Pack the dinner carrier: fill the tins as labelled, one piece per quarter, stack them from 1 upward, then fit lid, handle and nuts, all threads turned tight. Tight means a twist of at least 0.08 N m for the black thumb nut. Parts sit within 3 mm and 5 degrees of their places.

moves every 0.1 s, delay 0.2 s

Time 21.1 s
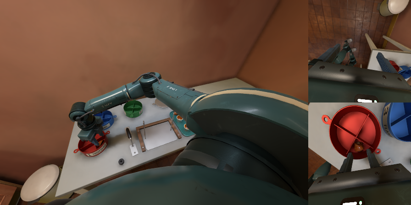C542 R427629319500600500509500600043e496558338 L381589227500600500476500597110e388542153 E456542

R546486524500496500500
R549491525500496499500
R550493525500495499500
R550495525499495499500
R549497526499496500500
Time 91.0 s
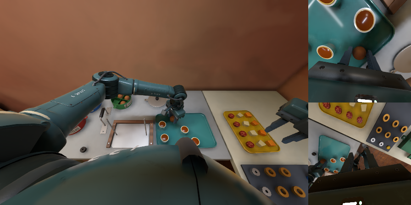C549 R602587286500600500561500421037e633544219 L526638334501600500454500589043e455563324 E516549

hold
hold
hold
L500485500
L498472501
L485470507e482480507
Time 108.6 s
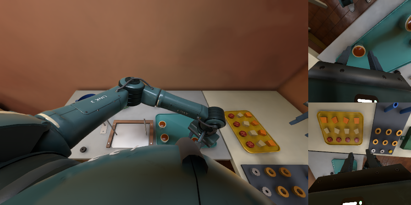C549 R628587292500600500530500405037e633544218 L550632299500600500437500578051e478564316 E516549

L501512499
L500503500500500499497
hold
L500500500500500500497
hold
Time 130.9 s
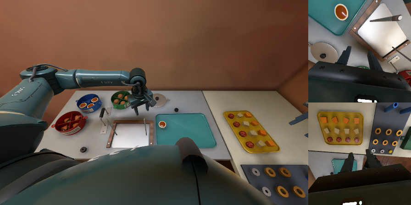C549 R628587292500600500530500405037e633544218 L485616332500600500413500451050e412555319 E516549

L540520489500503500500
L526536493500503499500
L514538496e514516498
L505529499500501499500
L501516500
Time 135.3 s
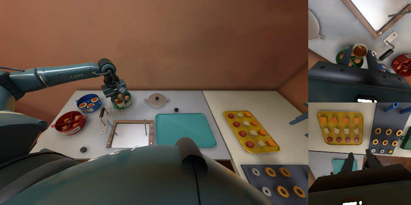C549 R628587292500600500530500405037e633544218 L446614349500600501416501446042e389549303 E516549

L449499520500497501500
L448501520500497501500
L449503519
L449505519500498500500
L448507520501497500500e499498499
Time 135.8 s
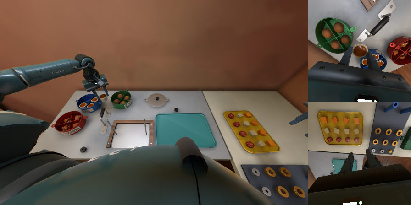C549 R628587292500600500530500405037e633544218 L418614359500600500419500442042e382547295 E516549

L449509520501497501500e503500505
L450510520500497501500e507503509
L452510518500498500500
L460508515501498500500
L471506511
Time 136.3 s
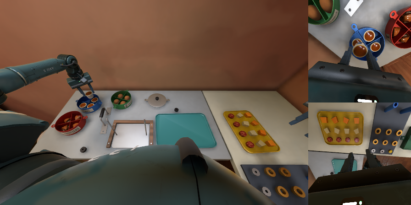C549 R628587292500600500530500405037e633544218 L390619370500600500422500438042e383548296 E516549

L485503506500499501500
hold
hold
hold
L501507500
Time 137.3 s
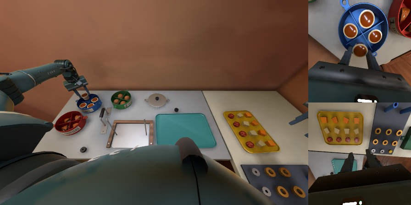C549 R628587292500600500530500405037e633544218 L380628373500600500422500437042e388552301 E516549

L500513500
L500510500500500500503
L500506500
hold
hold
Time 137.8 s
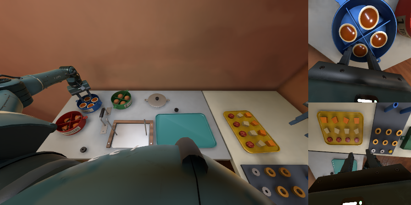C549 R628587292500600500530500405037e633544218 L380636373500600500422500437045e390556303 E516549

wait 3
L500494500
L500487500
L500479500
L502473500
L510469499500506500500
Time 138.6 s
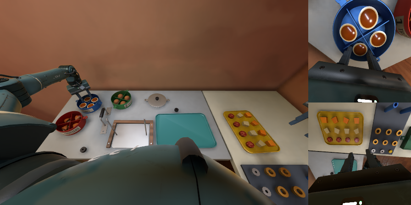C549 R628587292500600500530500405037e633544218 L380633373500600500422500437045e389555302 E516549

L521467499500513500500
L534467498500516500500
L542469497500517500500
L545470497499518500500
L545470497499518500500
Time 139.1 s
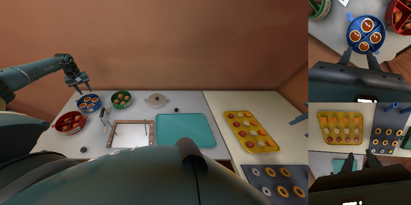C549 R628587292500600500530500405037e633544218 L389617373500600501414500450045e385549299 E516549

L546471497499518500500
L546471496499518499500e507492509
L546470497500519499500e509491511
L544471497500518500500e511490513
L535477497500514500500e511494512
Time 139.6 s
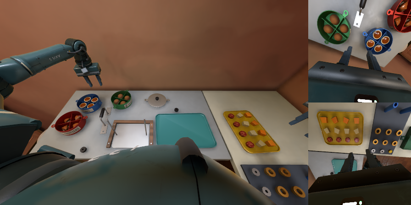C549 R628587292500600500530500405037e633544218 L413601371500600500402500481045e387545301 E516549

L525484498499510500500e508496508
L513492499499506499500
hold
hold
L500500500
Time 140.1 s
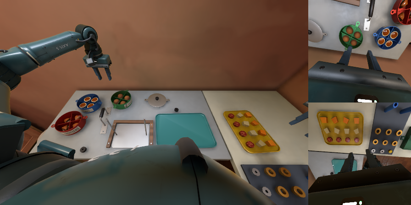C549 R628587292500600500530500405037e633544218 L429590370500600500400500505045e391541306 E516549

B500501501
B499503508
B497508520
B495514535
B494519548
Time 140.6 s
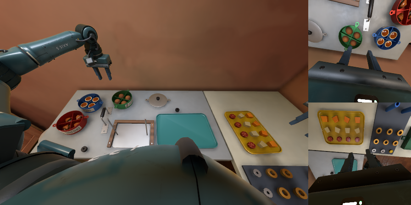C549 R628587292499600500530500405037e633544217 L429590370500600500400500505045e392541307 E516549

B492523558
B491527567
B490529572
B489529574
B489528572
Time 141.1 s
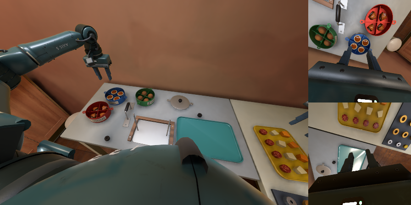C549 R628587292499600500530500405037e634544214 L429590370500600500400500505045e395541309 E516549

B490527568
B492525562
B493520552
B494516541
B496510527
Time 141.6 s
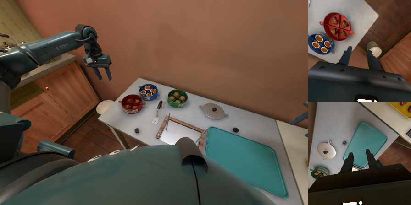C549 R628587292500600499530499405037e635544215 L430590370501600500400501505045e394541308 E516549

B499505512
hold
hold
hold
hold
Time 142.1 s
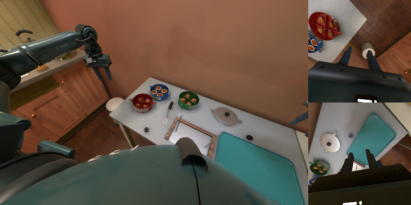C549 R628587292500600500530500405037e633544218 L430590370500600500400500505045e391541306 E516549

hold
hold
hold
R501500490500502500500 L504503498500504500470
R502500478500505500500 L508506496500509500500
R505500464500509500500 L514510493500514500500
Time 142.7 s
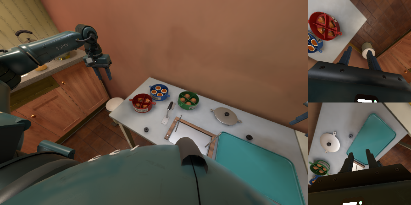C549 R628587292500600500530500405037e633544218 L430590370500600500400500505045e391541306 E516549

R506500454500511500500 L517512492500517500500
R506500449500512500500 L518513491500518500500
R505500448500512500500 L518513491500519500500
R506500449500512501500 L518513492500519500500
R506499449500512501500e474483452 L519514492500519500500
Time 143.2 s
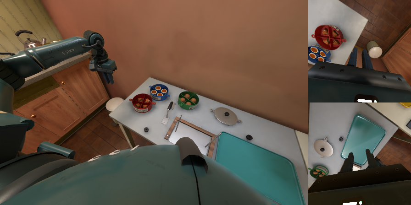C549 R631587273500600500514500401037e630537198 L437595367500600500405500530015e392543307 E516549

R506500449500512500500e471487455 L519514491500519499500
R506500450500512500500 L518513491500519499500
R506500449499512500500 L518513491500519500500
R506500451499511500500 L519514492500519500500
R505500460500509500500 L519514492500519500500
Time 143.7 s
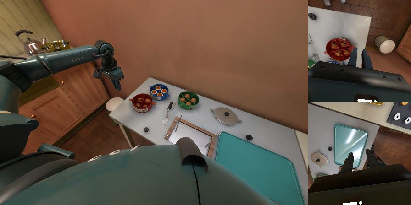C549 R634587245500600501491501400037e615528172 L447602362500600500421500562015e394546309 E516549

R504500473500507500500 L518513492500519500500
R502500486 L519513492500519500500
L518513491500519500500
L518513491500519500500
L518513492500518500500
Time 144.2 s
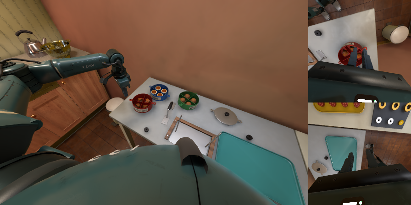C549 R636587227500600500477500403037e602523160 L457609358500600500448500585015e398549312 E516549

L519514492500518500500
L519514491500519500500
L519513491500519499500e510502506
Re501504500 L518513492500519499500
L516515493500519500500
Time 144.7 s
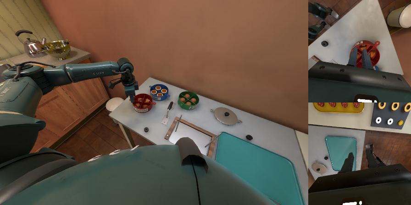C549 R636587227500600500477500403037e602523160 L467617353499600500480500598015e404552315 E516549

L513518494500518500500
L508516496500515500500
L503513498500511500500
L501507499500506500500
hold
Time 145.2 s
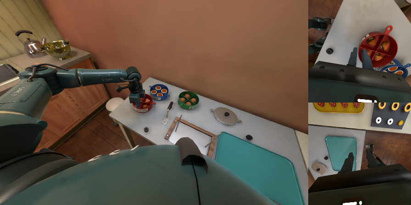C549 R636587227500600500477500403037e602524160 L474625350500600500514500599015e409555317 E516549

hold
hold
L500506501
L501512501500500499500
L501514500
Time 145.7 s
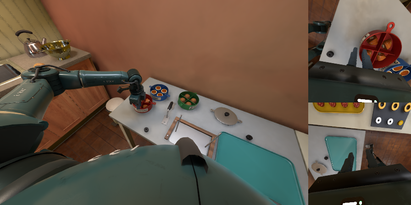C549 R636587227500600500477500403037e602524160 L475627350500600500519500598015e409555317 E516549

L500512500
L500507500
hold
hold
L500500500500500500485
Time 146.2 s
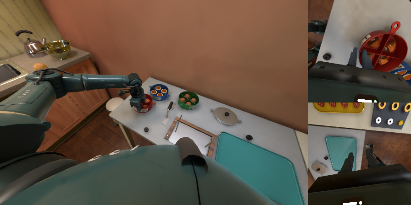C549 R636587227500600500477500403037e602524160 L475633350501600500519500598015e410558317 E516549

hold
hold
hold
hold
hold
hold
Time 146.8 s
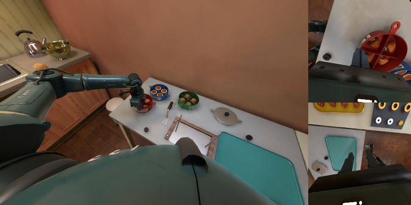C549 R636587227500600500477500403037e602524160 L475633350501600500519500598003e410558317 E516549

hold
L501500500
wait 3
L500491500
L500480500
L500470501
R500500499 L501464499
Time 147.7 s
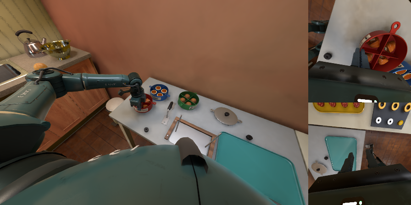C549 R636587227500600500477500403037e602524160 L475630349500600500519500598003e410558317 E516549

L506461495501501500500
L512459490501503500500
L520458483500505500500
L526457477500506500500
L529458473500506500500
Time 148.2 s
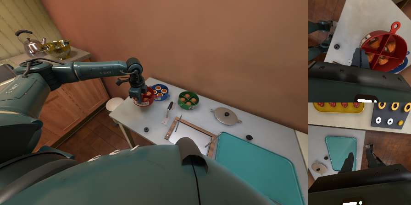C549 R636587227500600500477500403037e602524160 L479611347500600500522500598003e409551318 E516549

L529460472500506500500e520482510
L531463471501506500500e524480511
L534469469501505500500
L538479466500505500500
L540488463500506499500
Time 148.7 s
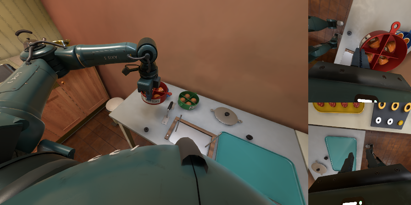C549 R636586227500600500477500403037e602524160 L495589332500600501532499595003e419541323 E516549

L541495462500506499500
L542498461500505499500
L542500461500505500500
L541500462500506500500
L542500462501506499500
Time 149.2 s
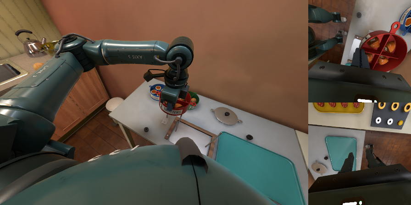C549 R636586227500600500477500403037e602524160 L517585312500600500542500591003e441538328 E516549

L540499463501505499500
L533499469500504499500
L524502477500504499500
L513511488
L504520496
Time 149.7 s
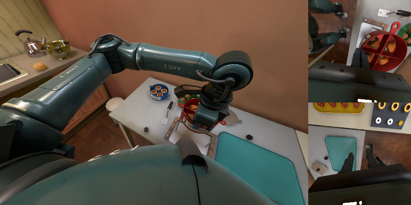C549 R636586227500600500477500403037e602524160 L537585293500600500550500587003e467537325 E516549

L500523501
L499522501
L499514500
hold
hold
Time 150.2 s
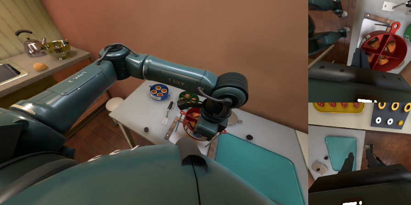C549 R636586227500600500477500403037e602524160 L539596291501600500551500586003e471542323 E516549

hold
L502502501
L503505502501499500500
L502506501
L500505500
L500505500
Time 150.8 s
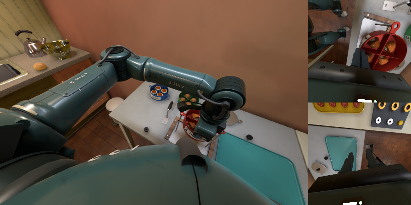C549 R636586227500600500477500403037e602524160 L539597292500600501551499586003e471543323 E516549

L500506500
L500504500
L500501500
hold
hold
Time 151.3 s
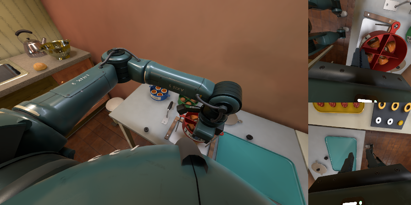C549 R636586227500600500477500403037e602524160 L539600292500600501551499586003e471544323 E516549

L500508500
L500518500
L500525500
L500528500
L500531500
L500531500
